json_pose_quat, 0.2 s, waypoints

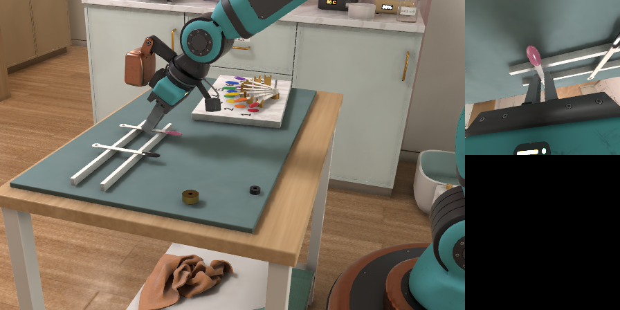R 700 21 756, 54 2 -84, -3 100 0, 9. Camera 254 881 1138, 27 -87 -42, -95 -31 4
{"arm": {"position": [0.700, 0.021, 0.756], "rotation": [0.281, -0.016, 0.960, 0.005], "gripper": 0.009}}

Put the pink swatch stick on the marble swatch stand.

{"arm": {"position": [0.699, 0.020, 0.777], "rotation": [0.280, -0.041, 0.959, 0.012], "gripper": 0.007}}
